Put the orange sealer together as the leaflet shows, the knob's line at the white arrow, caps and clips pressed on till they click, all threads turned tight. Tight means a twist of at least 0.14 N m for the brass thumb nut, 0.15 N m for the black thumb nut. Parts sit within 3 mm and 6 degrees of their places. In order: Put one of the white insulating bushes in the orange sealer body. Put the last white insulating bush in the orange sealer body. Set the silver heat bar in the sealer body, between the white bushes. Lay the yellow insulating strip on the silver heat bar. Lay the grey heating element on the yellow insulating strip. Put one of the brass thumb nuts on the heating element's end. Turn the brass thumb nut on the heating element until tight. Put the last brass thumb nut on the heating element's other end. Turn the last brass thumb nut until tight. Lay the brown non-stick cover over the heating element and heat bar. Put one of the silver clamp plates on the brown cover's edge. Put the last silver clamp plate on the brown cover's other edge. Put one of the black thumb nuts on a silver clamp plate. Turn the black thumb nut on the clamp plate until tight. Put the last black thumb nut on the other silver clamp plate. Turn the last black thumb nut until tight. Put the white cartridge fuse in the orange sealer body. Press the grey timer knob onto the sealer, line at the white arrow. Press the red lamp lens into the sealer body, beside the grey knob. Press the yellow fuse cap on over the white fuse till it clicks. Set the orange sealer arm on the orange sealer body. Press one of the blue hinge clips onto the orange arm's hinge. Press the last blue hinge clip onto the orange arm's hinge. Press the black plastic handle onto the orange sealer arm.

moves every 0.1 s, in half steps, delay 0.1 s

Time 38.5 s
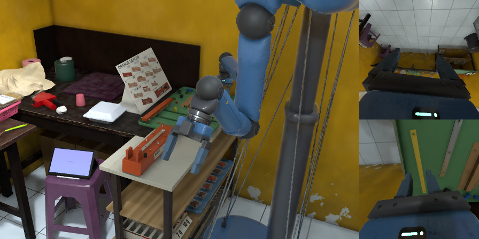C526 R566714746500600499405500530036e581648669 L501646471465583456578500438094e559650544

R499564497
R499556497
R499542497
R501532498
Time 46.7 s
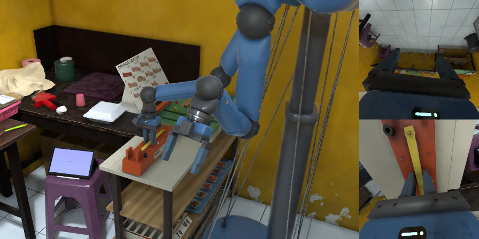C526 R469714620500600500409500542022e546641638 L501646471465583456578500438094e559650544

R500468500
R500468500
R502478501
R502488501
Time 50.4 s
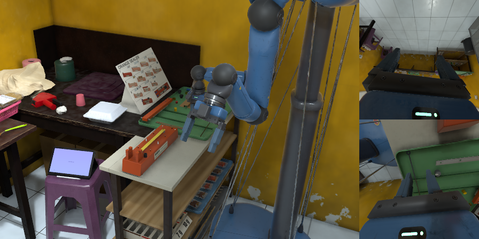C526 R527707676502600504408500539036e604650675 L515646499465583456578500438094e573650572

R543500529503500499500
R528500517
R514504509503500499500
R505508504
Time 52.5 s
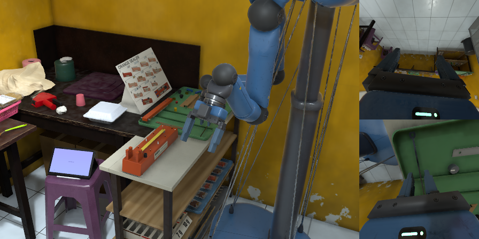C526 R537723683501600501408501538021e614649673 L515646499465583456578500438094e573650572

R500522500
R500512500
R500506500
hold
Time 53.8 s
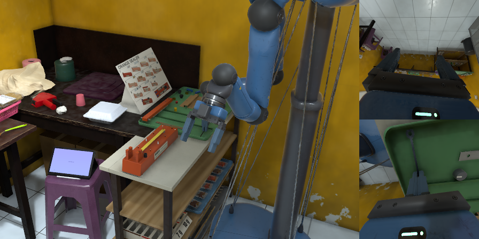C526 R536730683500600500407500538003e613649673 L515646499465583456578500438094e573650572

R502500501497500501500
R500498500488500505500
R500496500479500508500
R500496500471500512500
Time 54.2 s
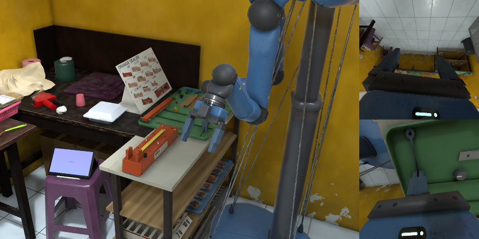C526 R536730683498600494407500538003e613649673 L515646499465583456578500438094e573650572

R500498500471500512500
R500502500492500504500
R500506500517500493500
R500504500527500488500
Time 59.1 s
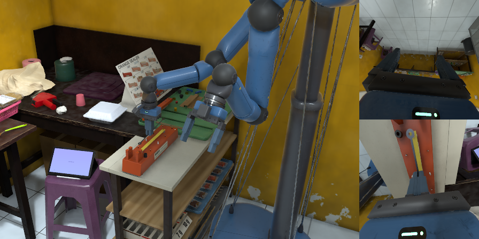C526 R469703620499600497409501542003e542626652 L515646499465583456578500438094e573650572

hold
R500500500 L500500500
R500508500e502510501 L500508500e500508500
R500520500e502522501 L500520500e500520500
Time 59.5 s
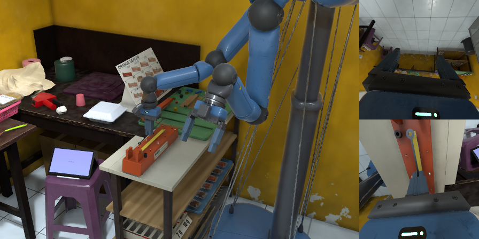C526 R469703620499600497409500542003e542626652 L515646499465582456578500438094e573650572

R502524501e502526501 L500522500e498524499
R500512500e502516501 L500512500e498516499
R500502500
hold
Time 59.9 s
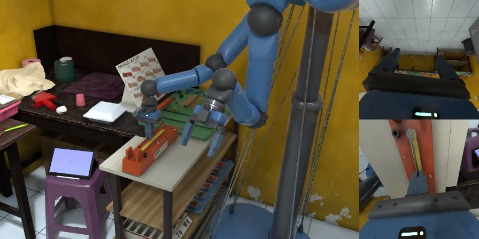C526 R469707620499600497409500542003e542631652 L515650499465583456578500438094e573654572

hold
R500504500
R498510499
R498510499
R500508500
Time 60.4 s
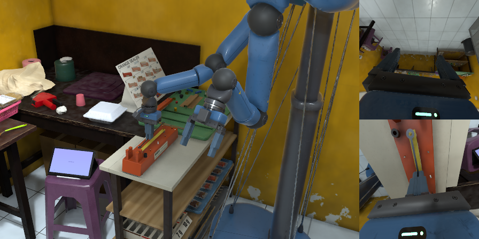C526 R469708620499600497409500542003e541630651 L515650499465583456578500438094e573654572

R500506500
R500506500
hold
hold
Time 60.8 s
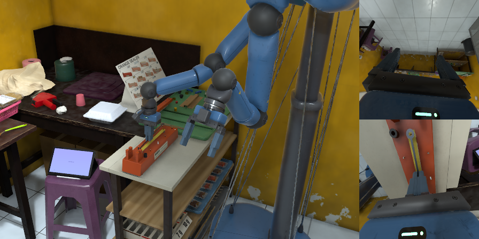C526 R469709620499600497409500542003e541629651 L515650499465583456578500438094e572654572

R500500500
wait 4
R502504501499500502500
R501508503
R501510503
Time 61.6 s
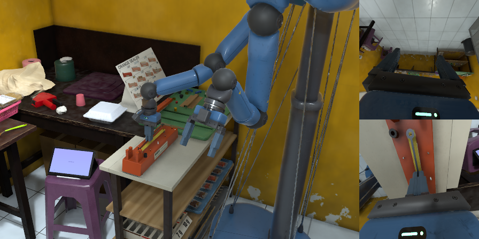C526 R469710620499600497409500542003e541630651 L515650499465583456578500438094e573654572

R500508500
R500510500
R500510500
R500506500
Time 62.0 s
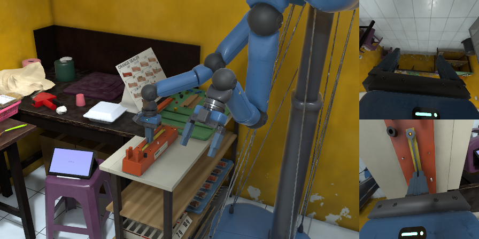C526 R469712620498600497409500542003e540629651 L515650499465583456578500438094e573654572

hold
hold
R500500500502500501510
hold
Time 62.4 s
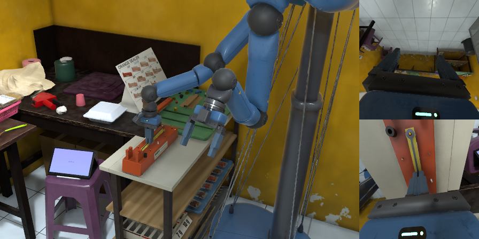C526 R469713620498600497409500542003e540629651 L515650499465583456578500438094e573654572

hold
hold
hold
hold
hold
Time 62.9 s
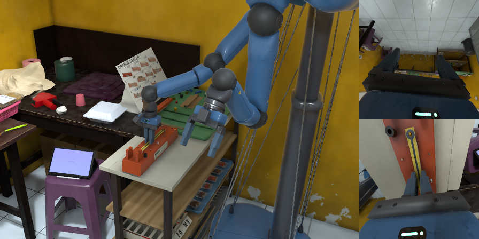C526 R469713620498600497409499542013e540629651 L515650499465583456578500438094e573654572

hold
R500476506
R499452516
R499442544500496500500
R496438570501494498500
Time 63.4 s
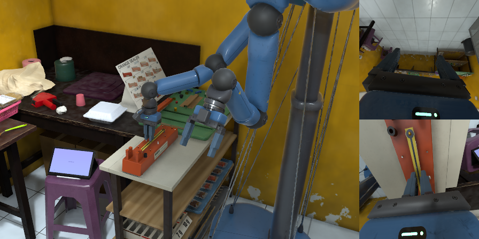C526 R469708622498600497409499541013e543631652 L515650499465583456578500438094e572654572

R495442589501492498500
R494452597500492500500
R497460600500492500500
R497462600503492499500
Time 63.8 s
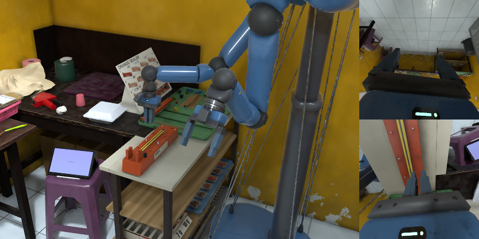C526 R468695640498600497407499536013e546637661 L515650499465583456578500438094e572654572

R499464602503492499500
R502468606501492498521
R504472604501492498500
R505472602502494501500
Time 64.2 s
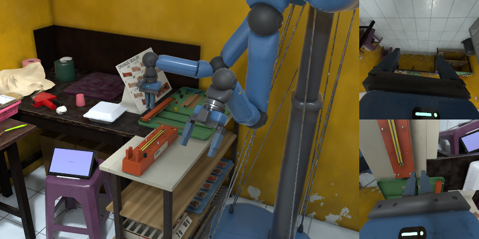C526 R467687662498600497405499530013e548639671 L515650499465583456578500438094e572654572

R509474604502494501500
R511476604503492499500
R511476602503492499500
R513476603500494500500
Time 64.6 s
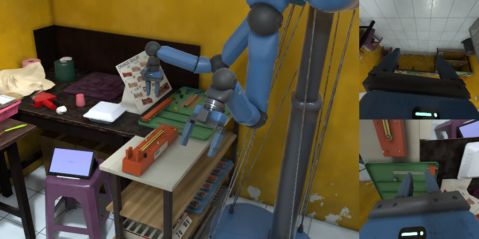C526 R469682685498600498403499525034e548639680 L515650499465583456578500438094e572654572

R518478602500494500500
R521478603503494499500
R524480602503494499500
R526480603500492500500
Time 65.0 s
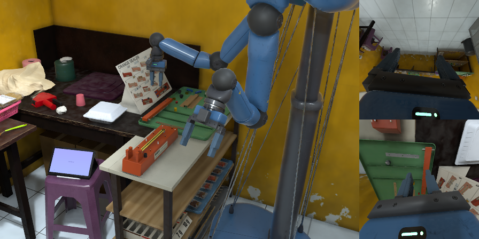C526 R473677708498600498402499520034e549638689 L515650499465583456578500438094e573654572

R528480601500492500500
R529482600503494499500
R533482599503494499500
R536482598502492501500
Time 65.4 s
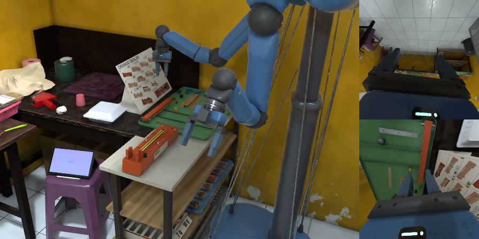C526 R479673731499600498401499515034e549636699 L515650499465583456578500438094e573654572

R538482598500492500500
R540482597501494498500
R542482598503494499500
R543484596502492501500
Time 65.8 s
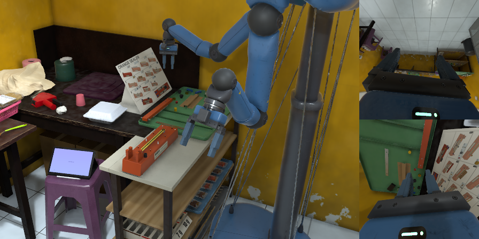C526 R488669753499600498400499509034e551633709 L515650499465583456578500438094e572654572

R545484596502492501500
R547486595500492500500
R548488593500492500500
R550488594503492499500
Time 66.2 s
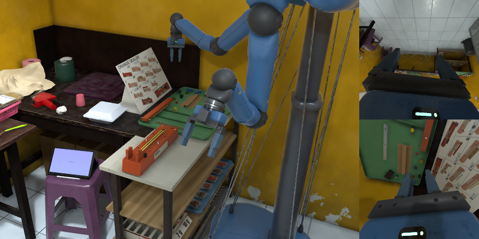C526 R498665775499600499400499503034e553628721 L515650499465583456578500438094e572654572

R550490594503490499500
R549494589502490501500
R544500579502492501500
R536506564502494501500
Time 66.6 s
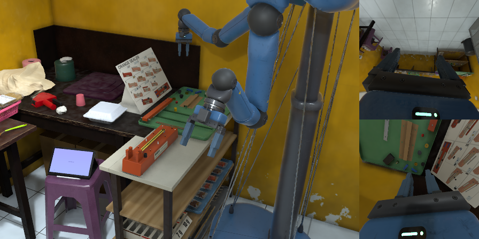C526 R509664795499600499400499496034e556620733 L515650499465583456578500438094e572654572

R524514543
R514518523501498498500
R505510510
hold
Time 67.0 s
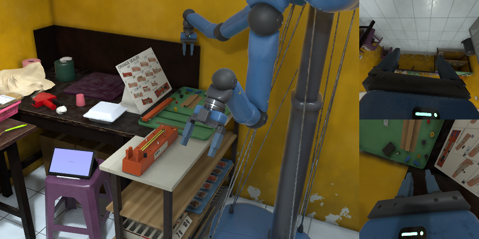C526 R515667806500600499400499492034e558614739 L515649499465582456578500438094e573654572

hold
hold
hold
R500506500 L500506500
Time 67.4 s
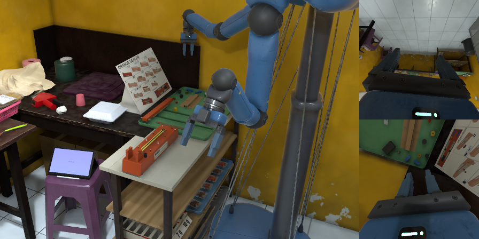C526 R515667806500600500400500492034e558614739 L515650499465583456578500438094e573654572

R500516500e503518499 L500516500e502516501
R501526498e503532499 L500526500e499530497
R501536498e503540499 L500534500e499538497
R499544502e500540500 L500544500e503540503
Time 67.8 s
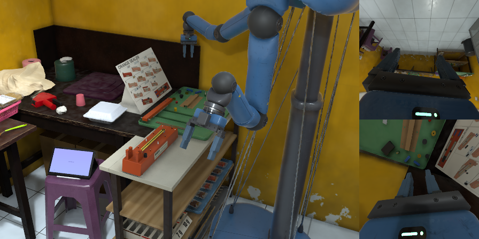C526 R515670806500600500400500492034e558617739 L515653499465583456578500438094e573658572

R500552500e500544500 L502554501e508542509
R500546500e500544500 L502546501e503542505
R500544500e500542500 L500542500e500542500
R500540500e502542501 L498542499e500542500
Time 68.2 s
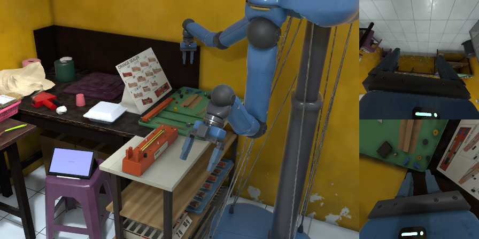C526 R515681806500600500400500492034e558627739 L515664499465583456578500438094e574667573

R500540500e503544499 L500542500e500540500
R500540500e503542499 L501540498e500540500
R500538500e500542500 L500538500e499540497
R500538500e500542500 L500538500e499542497
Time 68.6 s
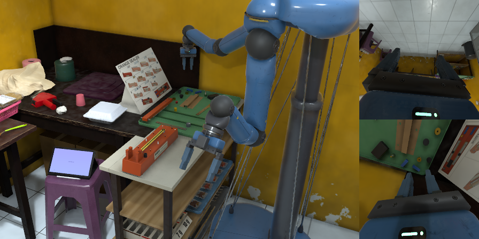C526 R515690806500600500400500492034e558636739 L515673499465583456578500438094e574676573

R500540500e502544501 L500540500e498542499
R500544500e503544499 L500544500e501542503
R500544500e503544499 L500542500e500542500
R500542500e502544501 L500540500e500542500
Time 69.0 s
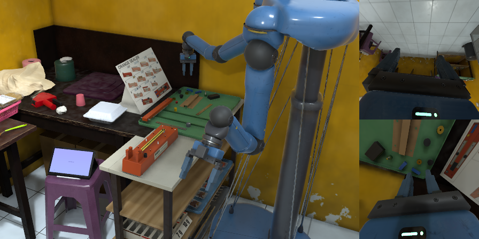C526 R515700806500600500400500492034e558645739 L515683499465582456578500438094e574686573

R500540500e502544501 L501540498e500542500
R500540500e502542501 L501542498e500542500
R500540500e502542501 L500542500e500542500
R500538500e502544501 L500538500e498542499
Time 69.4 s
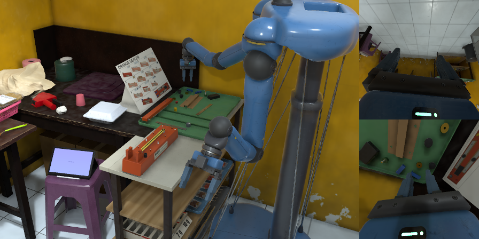C526 R515709806500600500400500492034e558655739 L515692499465582456578500438094e573695573

R500532500e502542501 L502532501e496542494
R500522500e500534500 L500522500e494534492
R500510500 L500510500
hold
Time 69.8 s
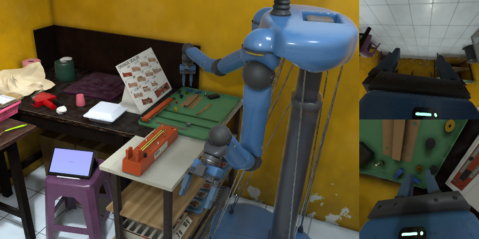C526 R515717806500600500400500492034e558664739 L515699499465582456578500438094e573704572

hold
hold
L500502500
hold
R501504498
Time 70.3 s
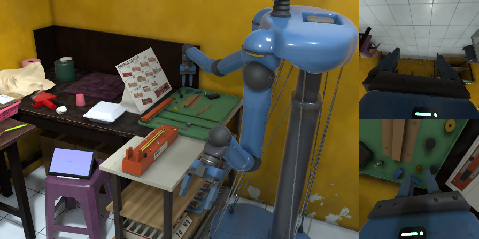C526 R515717806500600500400500492034e558664739 L515699499465582456578500438094e573704572

R501508498
R500510500
R500508500
R500506500
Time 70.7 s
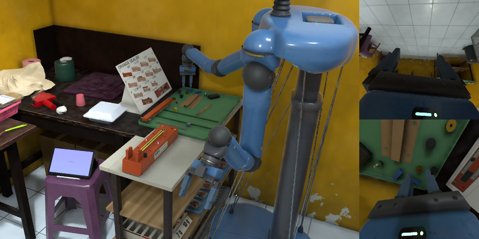C526 R515718806500600500400500492034e558664739 L515700499465583456578500438094e573704572

R499506497
R499504497502498501500
hold
R502500501500500500500
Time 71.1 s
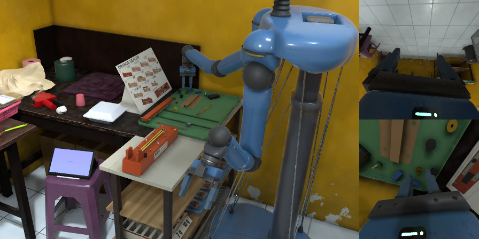C526 R515720806500600500400500492034e558665738 L515700499465583456578500438094e573704572

hold
hold
hold
hold
R499518502
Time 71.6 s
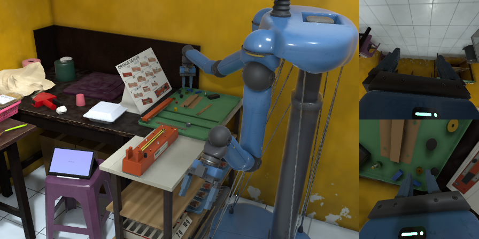C526 R515720806500600500400500492034e558665738 L515700499465583456578500438094e573704572

R499534504
R499536504
R499530504
R501526503
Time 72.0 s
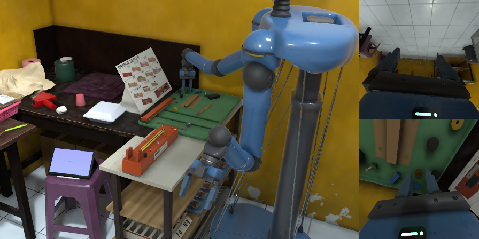C526 R515725806500600500400500492034e558663739 L515700499465583456578500438094e573704572

R502520501
R500510500
hold
hold
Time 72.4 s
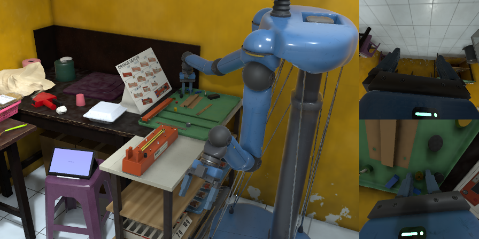C526 R515730807500600500400500492034e558663740 L515700499465583456578500438094e573704572

R501500498500500500466
hold
hold
hold
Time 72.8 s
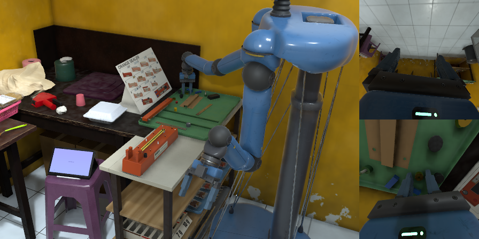C526 R515730806500600500400500492034e558663739 L515700499465583456578500438094e573704572

hold
hold
hold
hold
R500476500
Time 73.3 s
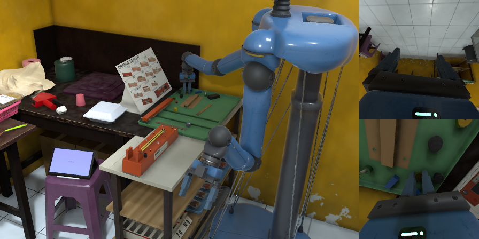C526 R515730806500600500400500492019e558663739 L515700499465583456578500438094e573704572

R494452498500496500500
R476434484500482500500
R455426469500464500500
R439434455500450500500
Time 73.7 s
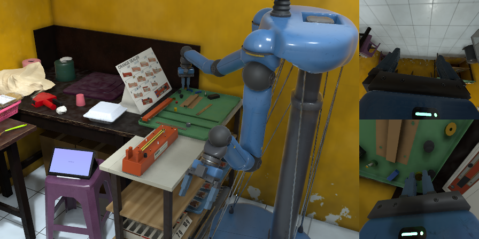C526 R511719804499600500402499482019e557664738 L515699499465582456578500438094e573704572

R427448445498442499500
R421460437499440497500
R421468433500442500500
R423476427500444500500
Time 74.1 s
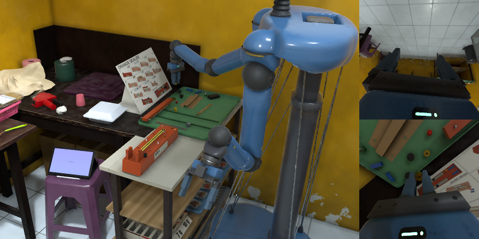C526 R495708792500600500419500441019e548662734 L515700499465583456578500438094e573704572

R426480424500444500500
R426482422500446500500
R429484419498448499500
R434486416498450499500
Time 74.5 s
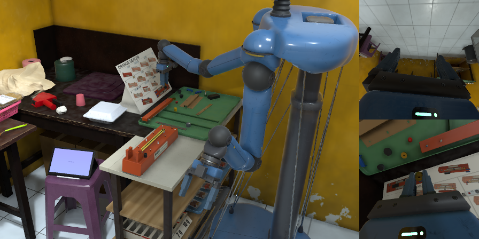C526 R478703775500600500451500413019e540660726 L515700499465583456578500438094e573704572

R438488413499452502500
R441490410499454502500
R444492406500454500500
R446490405500456500500
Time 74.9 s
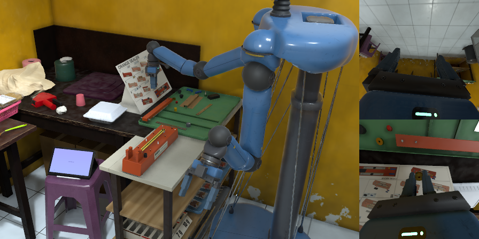C526 R464701755500600500486500401019e532660716 L515700499465583456578500438094e573704572

R451492404500456500500
R456494402500456500500
R458494401498458499500
R463494400498458499500
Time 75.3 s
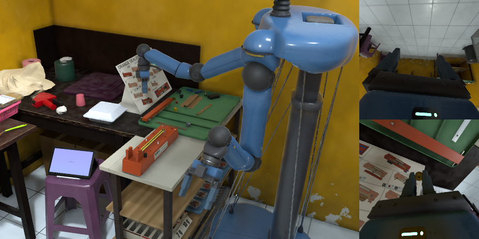C526 R453700733500600500520500402019e526659706 L515700499465583456578500438094e573704572

R466496397500458500500
R470496396499458502500
R475496395499458502500
R480496393500458500500
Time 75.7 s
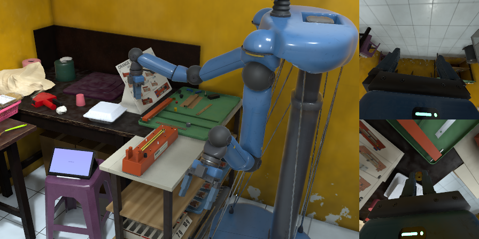C526 R446699710500600500551500414019e522658694 L515700499465583456578500438094e573704572

R482496393500458500500
R486496393500456500500
R490498392498456499500
R495498391498456499500
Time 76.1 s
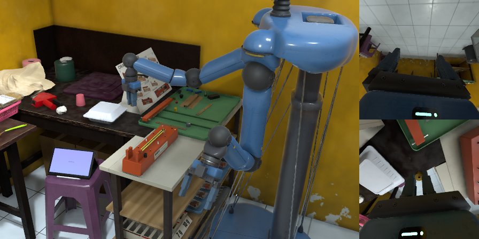C526 R442698686500600500576500435019e520658682 L515700499465583456578500438094e573704572

R499498392500456500500
R505500392500454500500
R507500393500454500500
R511500392500452500500
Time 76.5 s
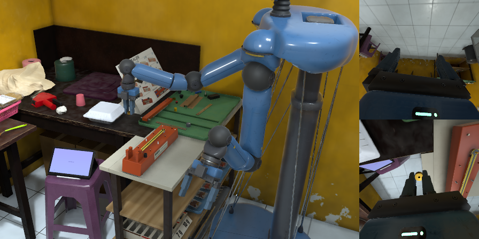C526 R442698662501600500594500466019e519658670 L515700499465583456578500438094e573704572

R515500394498450499500
R521502393498448499500
R523502394499446502500
R529504396499444502500
